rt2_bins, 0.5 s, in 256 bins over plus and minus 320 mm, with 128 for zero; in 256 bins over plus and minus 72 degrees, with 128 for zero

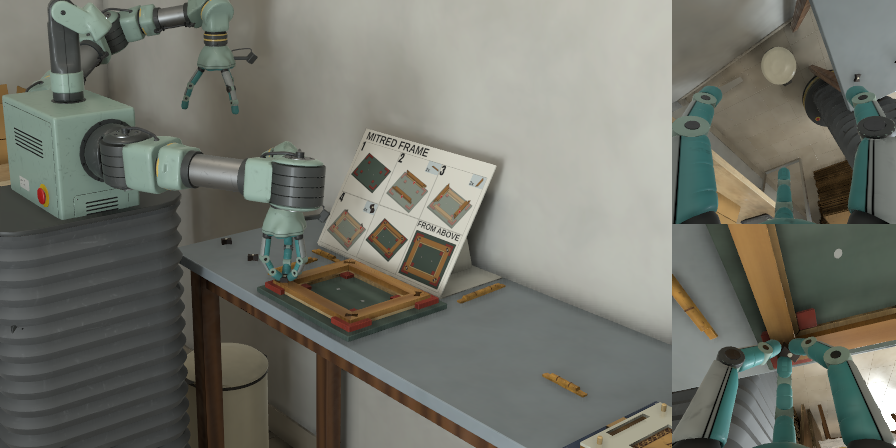R 344 -306 45, 1 0 -100, -71 -71 0, 12, tips 0 -13 146, 13 8 146, -12 8 146. L 521 242 291, 0 0 -100, 0 -100 0, 142, tips 0 82 147, 71 -41 147, -71 -41 147. Base. Camera -767 -1906 816, 58 75 -32, 79 -61 1

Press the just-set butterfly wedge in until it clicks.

0 126 126 132 128 128 128 242 128 130 128 126 127 128 129 127 128 128 128 128 128 128 128 0 128 128 128 128 128 128 128 128 128 128 128 128
